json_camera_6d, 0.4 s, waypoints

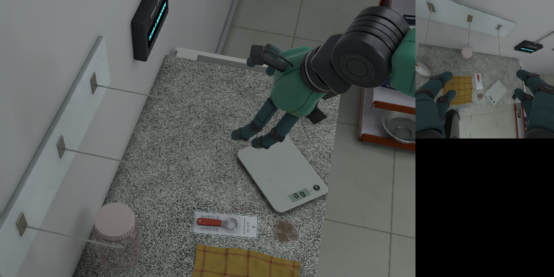R 74 -58 927, -47 20 86, 21 -92 32, 107, tips 18 -62 147, 18 61 147, -18 61 147, -18 -61 147. Camera 2091, 3 -64 -76
{"arm": {"position": [0.074, -0.058, 0.927], "rotation": [-0.858, -0.331, -0.392, 0.208, -0.923, 0.325], "gripper": 0.107, "thumb": [0.018, -0.062, 0.147], "index": [0.018, 0.061, 0.147], "middle": [-0.018, 0.061, 0.147], "ring": [-0.018, -0.061, 0.147]}}

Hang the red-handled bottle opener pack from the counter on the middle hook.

{"arm": {"position": [0.073, -0.082, 0.985], "rotation": [-0.887, 0.011, -0.462, -0.116, -0.973, 0.200], "gripper": 0.082, "thumb": [0.018, -0.052, 0.146], "index": [0.018, 0.043, 0.146], "middle": [-0.018, 0.043, 0.146], "ring": [-0.018, -0.043, 0.146]}}
